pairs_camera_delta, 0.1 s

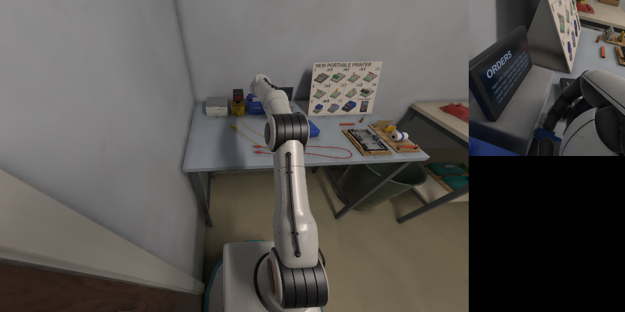R 251 -273 988, -1 32 95, 100 -3 2, 2, tips 24 50 154, 27 83 157, 9 64 89, -14 61 79, -31 59 72. Base. Camera 562, 0 -68 -73

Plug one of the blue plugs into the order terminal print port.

position x=-4 y=-3 z=+4 rotation rx=-0.1 ry=-0.2 rz=-0.4 grip=-2 thumb thumb_x=+4 thumb_y=+19 thumb_z=-10 index index_x=+3 index_y=-21 index_z=-12 middle middle_x=+0 middle_y=+0 middle_z=+0 ring ring_x=-1 ring_y=+0 ring_z=+0 little little_x=+1 little_y=+0 little_z=+0 | base forward=+0 left=+0 turn_left=+0.0
